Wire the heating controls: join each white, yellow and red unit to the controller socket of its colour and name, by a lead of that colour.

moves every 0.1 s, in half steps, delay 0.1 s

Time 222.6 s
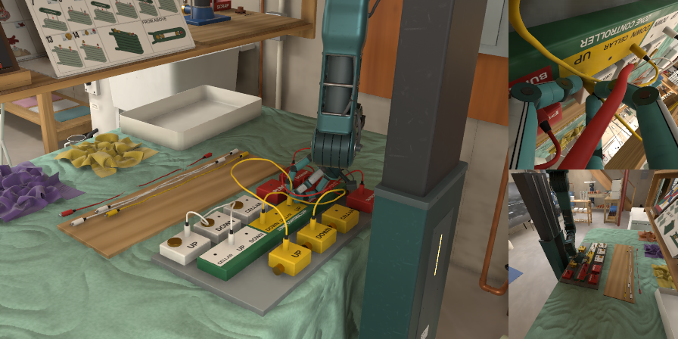C525 R528669584427563474443423472013t500477652i509505650m491505649e543614530

R496520498
R494520499
hold
hold
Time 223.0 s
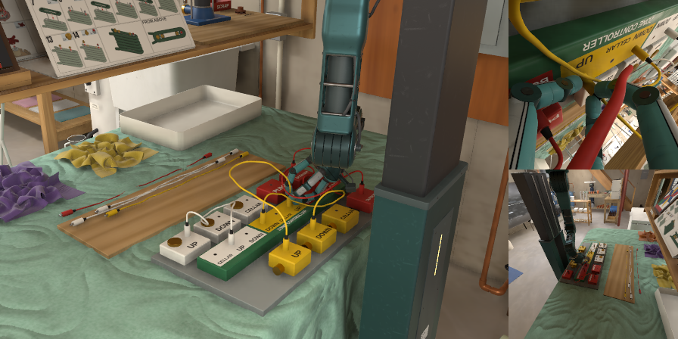C525 R527671583427563474443422472013t500477652i509505649m491505649e543614530

hold
hold
R500506500
R503496500
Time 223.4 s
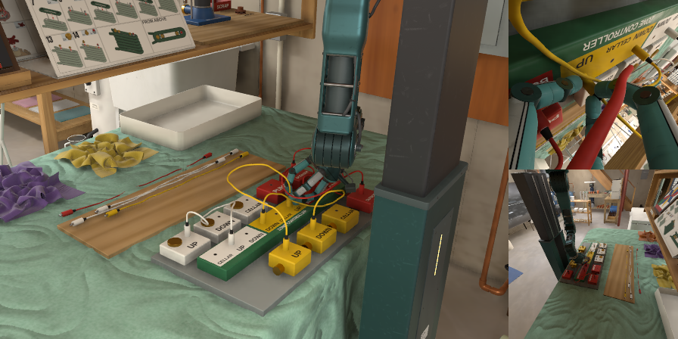C525 R527670583427563474443423472013t500477652i509505649m491505649e543614530

R503496500
hold
hold
hold
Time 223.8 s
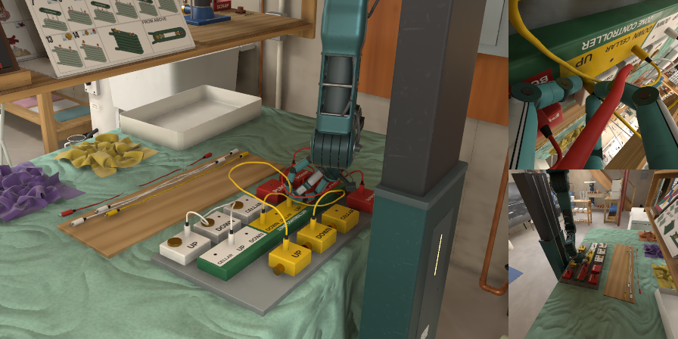C525 R528670583427564474442423472013t500477652i509505650m491505649e542614530

R500498500
Rt500502500i504503503m495503503
R501502502i503502502m496502503
R501504502t500505500i507504502m493504503
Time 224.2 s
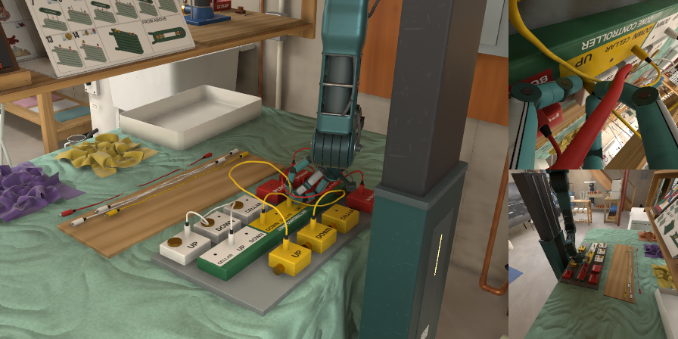C525 R528670583427564474442423472014t500478652i510506651m490506650e543614530

R500504500i507504501
R500500500i506504501
R515482506501502502500i502501501
R534460511504504502500
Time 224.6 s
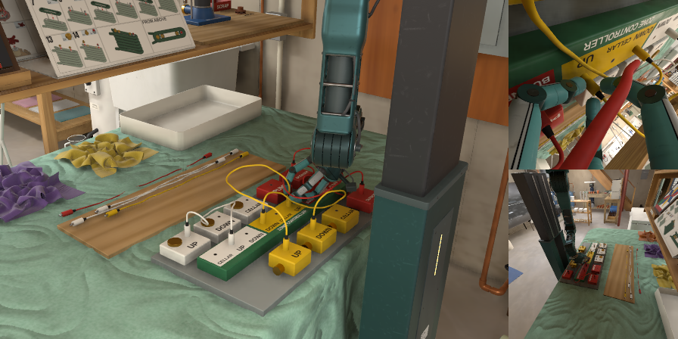C525 R528670583427564474442423472021t500482652i517510652m484509653e542614530

R544434511507512502500i499499500
R545416505511522504500
R532406498518532506500
R517406492522538505500
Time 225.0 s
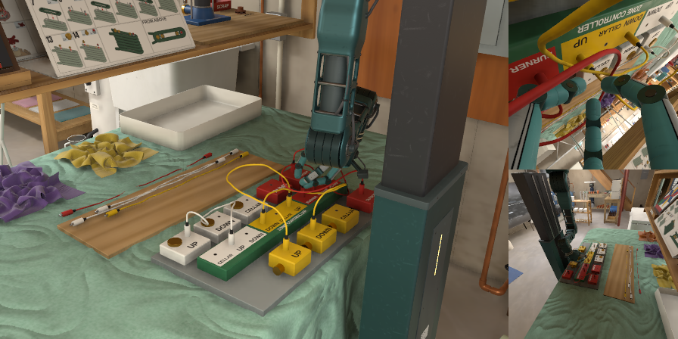C525 R537655586424563488441424474020t500482652i516509653m484509653e537614531

R498408491522540505500
R487416493522538505500
R488446497517524505500
R494478499
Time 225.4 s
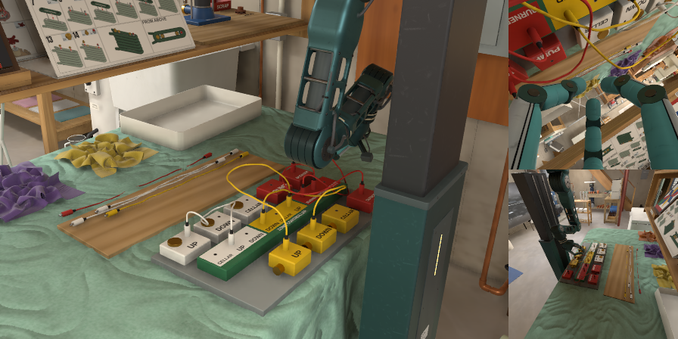C525 R537637585423561519436426478020t500482652i516509653m484509653e526611525

hold
hold
hold
hold
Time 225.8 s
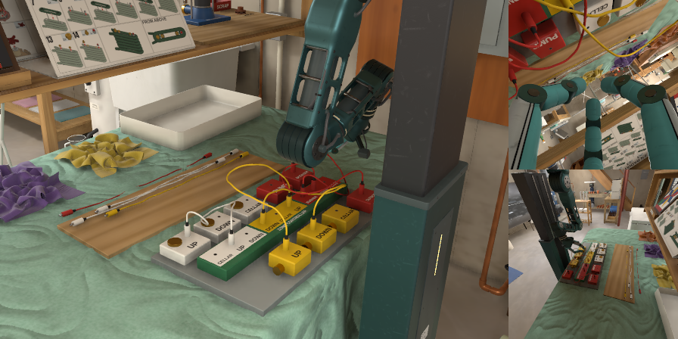C525 R536636585422560521437426478020t500482652i516509653m484509653e526611525

R464484506494514518500t500502499i497498499m503498499
R429466513490526536500t500506497i492495496m508495496
R407460518483528546500t500502499i497498498m504498498
R402464519477524549500t500506498i493496496m507496496
